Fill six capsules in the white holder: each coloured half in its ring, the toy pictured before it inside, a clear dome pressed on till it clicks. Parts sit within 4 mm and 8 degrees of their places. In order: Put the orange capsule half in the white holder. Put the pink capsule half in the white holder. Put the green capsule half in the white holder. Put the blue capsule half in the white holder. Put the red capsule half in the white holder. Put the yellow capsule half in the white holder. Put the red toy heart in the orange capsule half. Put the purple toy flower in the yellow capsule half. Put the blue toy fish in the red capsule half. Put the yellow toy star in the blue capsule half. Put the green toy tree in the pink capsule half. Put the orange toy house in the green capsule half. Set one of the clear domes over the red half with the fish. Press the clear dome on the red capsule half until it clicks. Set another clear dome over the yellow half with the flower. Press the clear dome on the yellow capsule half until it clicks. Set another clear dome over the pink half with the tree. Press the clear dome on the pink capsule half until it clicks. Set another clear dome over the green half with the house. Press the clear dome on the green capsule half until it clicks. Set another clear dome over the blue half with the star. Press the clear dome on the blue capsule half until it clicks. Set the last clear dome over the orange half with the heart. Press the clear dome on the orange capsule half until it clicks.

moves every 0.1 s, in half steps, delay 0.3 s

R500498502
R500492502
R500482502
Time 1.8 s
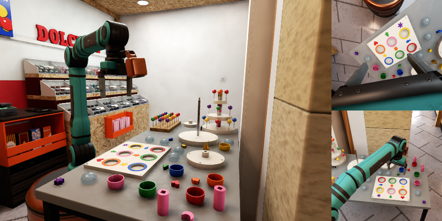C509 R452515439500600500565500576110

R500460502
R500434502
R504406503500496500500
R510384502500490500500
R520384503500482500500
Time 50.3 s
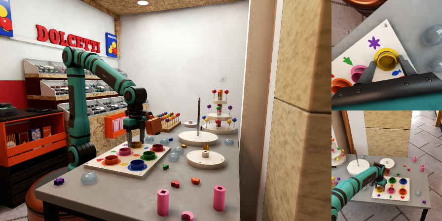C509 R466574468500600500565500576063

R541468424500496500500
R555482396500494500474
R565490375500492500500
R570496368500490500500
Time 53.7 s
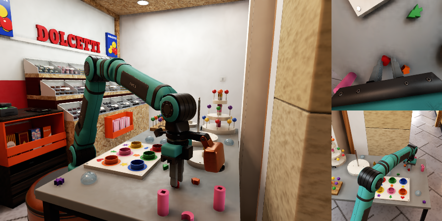C509 R509577389500600500554500584024

R498472502
R491448507500494500500
R482430511498486500500
R462432522498468500500
R444448533500454500500
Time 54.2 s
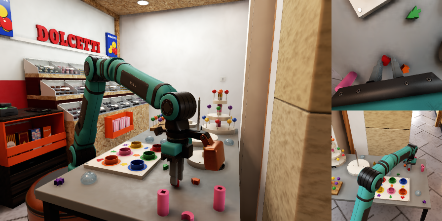C509 R509574389500600500554500584024

R428470543500440500500
R421482548500432500500
R417490551500428500500
R415494551500428500500
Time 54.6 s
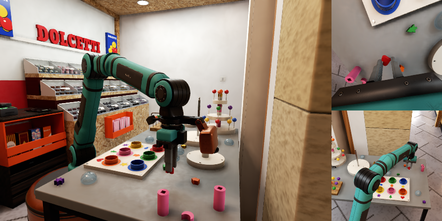C509 R502566393500600500536500593024

R415494551500428500500
R415494551500428500500
R415494551500426502500
R414496553500426502500
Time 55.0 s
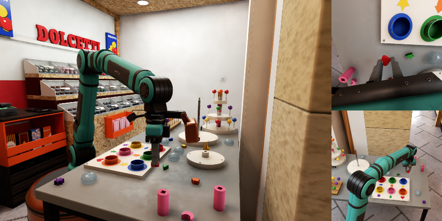C509 R491565399501600500503500600024

R413496551500426502500
R413496551500428500500
R413494551502428500500
R414496553502428500500
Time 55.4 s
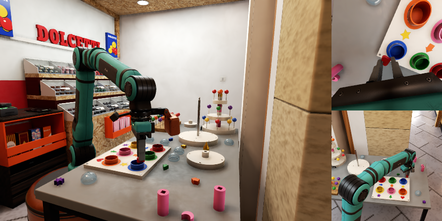C509 R476564408500600499460501592024

R414494553500426502500
R415496551500428502500
R421498548500432500500
R428502543500440500500
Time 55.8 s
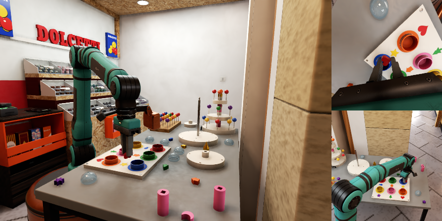C509 R463564415501600500428500570024

R446508532500454500500
R462512522500468502500
R480512513
hold
